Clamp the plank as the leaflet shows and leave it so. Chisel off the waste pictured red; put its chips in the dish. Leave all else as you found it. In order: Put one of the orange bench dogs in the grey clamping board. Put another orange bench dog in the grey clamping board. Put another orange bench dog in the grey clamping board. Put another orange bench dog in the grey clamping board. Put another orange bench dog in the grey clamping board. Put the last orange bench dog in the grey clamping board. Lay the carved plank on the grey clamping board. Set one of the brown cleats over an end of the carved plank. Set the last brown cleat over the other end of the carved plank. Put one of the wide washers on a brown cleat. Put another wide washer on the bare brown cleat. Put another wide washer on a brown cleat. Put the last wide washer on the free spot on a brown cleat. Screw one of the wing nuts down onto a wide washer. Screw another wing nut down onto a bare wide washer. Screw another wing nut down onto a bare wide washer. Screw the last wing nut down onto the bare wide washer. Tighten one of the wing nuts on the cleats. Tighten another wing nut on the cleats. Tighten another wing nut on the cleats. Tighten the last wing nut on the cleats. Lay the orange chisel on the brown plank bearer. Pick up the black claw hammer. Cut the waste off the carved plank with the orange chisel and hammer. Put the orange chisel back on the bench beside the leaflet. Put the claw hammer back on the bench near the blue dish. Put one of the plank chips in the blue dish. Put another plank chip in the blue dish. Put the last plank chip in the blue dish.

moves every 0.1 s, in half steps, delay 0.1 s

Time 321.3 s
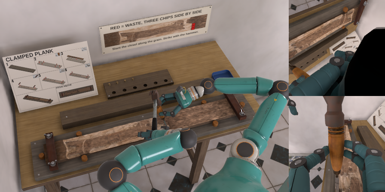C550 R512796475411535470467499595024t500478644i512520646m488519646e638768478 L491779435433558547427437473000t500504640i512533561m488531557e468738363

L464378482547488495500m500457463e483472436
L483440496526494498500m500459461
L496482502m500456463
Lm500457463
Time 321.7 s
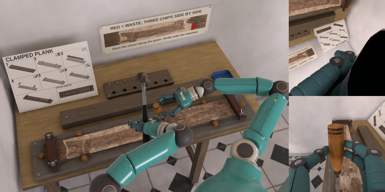C550 R512796474411535470467499595024t500478644i512520646m488519646e638768478 L485757432431546556428448453000t500504640i512533561m488531557e466735354

Lm500458462
L517546504486504500500m500456463
L556668521443518502500e518542584
L562698523435522504500m500458463e525554599
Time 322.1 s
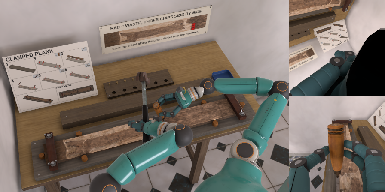C550 R512796474411535470467499595024t500478644i512520646m488519646e637768478 L487765433432551553428444460000t500504640i512533561m488531557e467738362

R501500503499500502500 L515544506488506499500m500459461e502512518
L466374486544488496500m500456463e481464436
L452338477558484493500m500457463e479458418
L464380482545488494500m500458463e484474438
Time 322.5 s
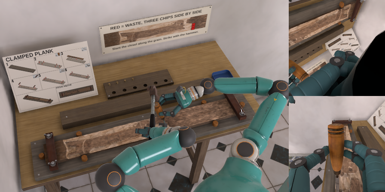C550 R512796474411534470467499595024t500478644i512520646m488519646e638768478 L488768433432552552428441464000t500504640i512533561m488531557e466736358

L483440496524494497500m500456463e493490471
Le498496492
L500498500m500458463
Lm500459461
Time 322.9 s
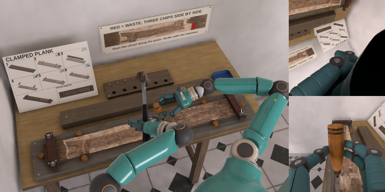C550 R512796474411534470467499595024t500478644i512520646m488519646e638768478 L485757432431546556428448454000t500504640i512533561m488531557e466734355

Lm500456463
Lm500457463
Lm500458463
R500502500 L504504501501500498500m500456463
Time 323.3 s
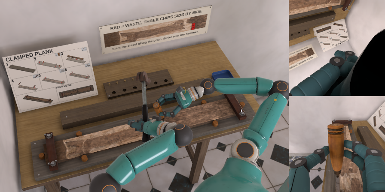C550 R512796474411534470467499595024t500478644i512520646m488519646e638768478 L485757432431546556428448454000t500504640i512533561m488531557e466735355

L535602512467510502500
L571716524427522504500m500458463e528560611
L543636515454514503500m500459461e518536566
L486448495518496498500m500456463e493482468
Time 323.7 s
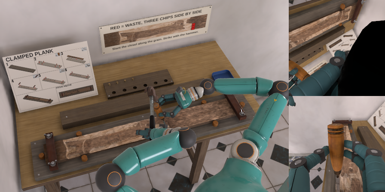C550 R512797474411534470467499595024t500478644i512520646m488519646e637768478 L494785436434560544427435479000t500504640i512533561m488531556e470742369

L457344478554486495500m500457464e477454417
L455348477555486494500m500458463e478464422
L472414491534492496500m500456464e489482456
L492464502516496498500m500456463
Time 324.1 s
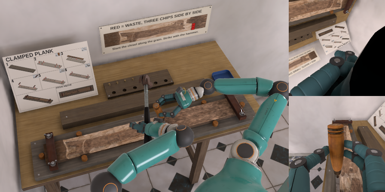C550 R512796474411534470467499595024t500478644i512520646m488519646e638768478 L485757432431546556428448454000t500504640i512533561m488531556e466734355

L499496502m500458464
L501496498m500459461
L504506498501500498500m500456464
L534602514466512501500m500457464
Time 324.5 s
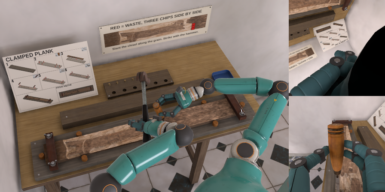C550 R512796474411534470467499595024t500478644i512520646m488519646e637768478 L485757432430546555429448453000t500504640i512533561m488531556e466734355

L569716527426524503500m500458463e524562611
L541638518454514500500m500456464e516538566
L483448496519494496500m500456463e491482467
L454346479554486495500m500458464e476456418
